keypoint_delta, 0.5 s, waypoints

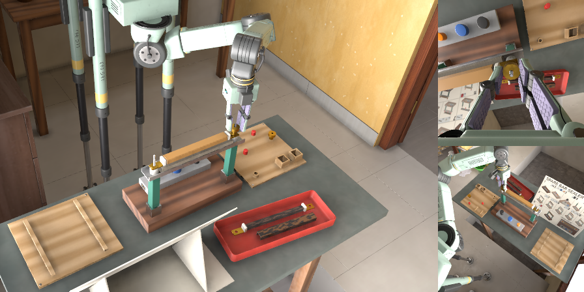R 136 900 1098, 0 100 0, 94 0 35, 25. Base. Camera 1166, 7 67 74, 100 -10 0

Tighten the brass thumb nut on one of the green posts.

R500500500490500499511500501 B500500500
